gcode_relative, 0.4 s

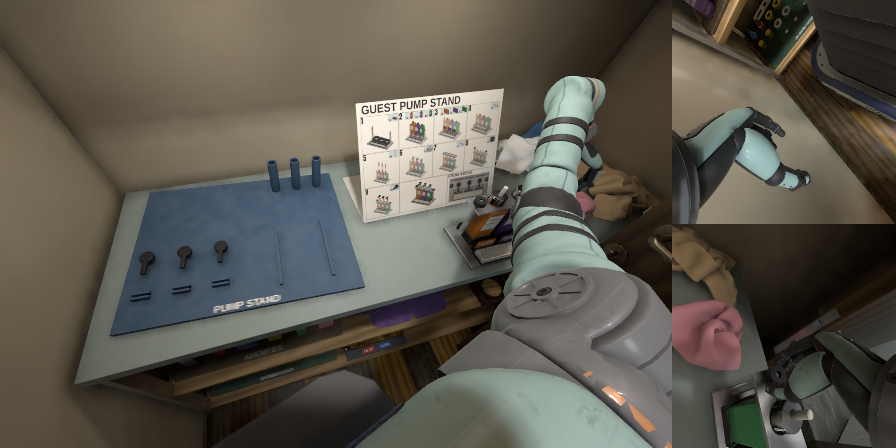R 227 -783 979, 0 0 -100, -93 -37 0, 22, tips 12 21 105, 21 56 105, 5 56 105. L 24 326 527, -48 23 -85, -86 5 50, 39, tips 13 -4 104, 12 -75 105, 6 -36 62. Base. Head -31 46. Camera 109 -44 1390, 52 -36 -78, -52 -85 5

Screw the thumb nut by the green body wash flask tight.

T1 G91 G1 X0.5 Y0.2 Z7.6 A-0.3 B-0.3 C22.5 S29.5
T1 M100 (thumb) -0.1 -4.1 0.2
T1 M100 (index) -0.3 4.9 1.1
T1 M100 (middle) 0.0 4.5 1.0
T2 G91 G1 X0.0 Y0.0 Z0.0 A0.0 B0.0 C0.0 S39.2
